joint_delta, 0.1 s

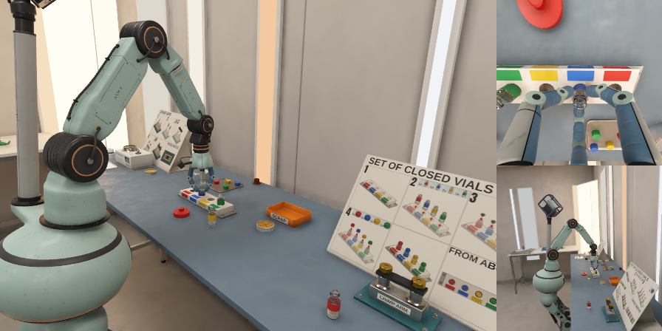R joints -5 25 115 -1 34 -49, 428 38 53, 0 0 -100, 58 81 0, 21, tips 0 -18 146, 17 10 146, -16 9 146. Torso joints 286. Base. Camera -341 -869 491, 72 63 -28, 66 -75 2

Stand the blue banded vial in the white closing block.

R500501500500499500504t500497500i503501500m498501500
